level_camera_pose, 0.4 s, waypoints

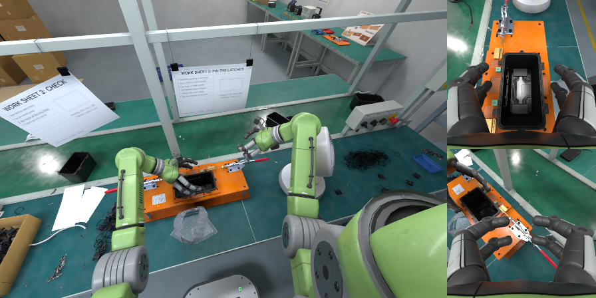R 84 530 485, -64 69 33, 46 1 89, 33, tips 18 -25 131, 18 24 131, -18 24 131, -18 -24 130. L -122 628 393, 70 69 17, 23 0 -97, 109, tips 18 62 147, 18 -63 147, -18 -63 147, -18 64 147. Base. Head -14 49. Camera 1540, 0 75 66, 100 0 0
R521633371436569533546501589033t500500500i500500500m500500500r500500500 L470657348570569517523500403109t500500500i500500500m500500500r500500500 B500500500 E500500

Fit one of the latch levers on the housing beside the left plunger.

R520637366453584527554504584034i500500499m500500499 L467652348560580502486513402083t500491500i500519498m500519499r500482500
